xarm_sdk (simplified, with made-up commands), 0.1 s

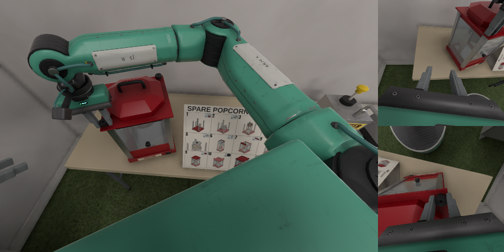R 489 102 303, 0 0 -100, 10 100 0, 25. L 448 342 288, 63 -52 -57, -64 -77 0, 40. Base. Head -24 54. Camera 121 -27 675, 54 -24 -81, -41 -91 0
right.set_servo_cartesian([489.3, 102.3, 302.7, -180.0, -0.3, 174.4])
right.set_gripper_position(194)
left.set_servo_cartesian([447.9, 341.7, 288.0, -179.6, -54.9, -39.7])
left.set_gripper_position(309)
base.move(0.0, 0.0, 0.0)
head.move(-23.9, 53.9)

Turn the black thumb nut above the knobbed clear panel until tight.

right.set_servo_cartesian([489.7, 101.5, 302.9, -179.4, -0.3, 148.9])
right.set_gripper_position(1)
left.set_servo_cartesian([447.8, 341.4, 288.0, -179.5, -54.9, -39.9])
base.move(0.0, -0.1, 0.0)
